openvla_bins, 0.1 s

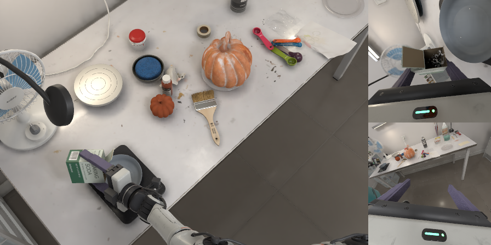R 1032 60 1013, -65 -26 71, 76 -29 59, 128. L -281 128 1184, -76 -38 52, 4 78 62, 86. Camera 1987, -1 -45 -89

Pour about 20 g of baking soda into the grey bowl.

128 128 128 128 128 128 255 128 128 128 128 128 128 162
